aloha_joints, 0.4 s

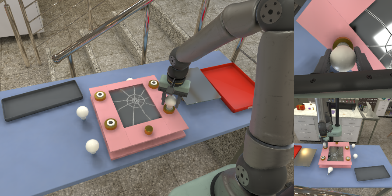R joints 9 19 14 125 -8 36 49, 442 19 966, 0 0 -100, 63 78 0, 46. Torso joints 560. Base. Camera -72 414 1626, 62 -34 -71, -41 -91 8
[0.163, 0.340, 0.239, 2.180, -0.133, 0.633, 0.851, 0.41, 0.560, 0.000, 0.000, 0.000]

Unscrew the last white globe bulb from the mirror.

[0.329, 0.366, 0.436, 2.177, -0.265, 0.650, 0.021, 0.38, 0.560, 0.000, 0.000, 0.000]
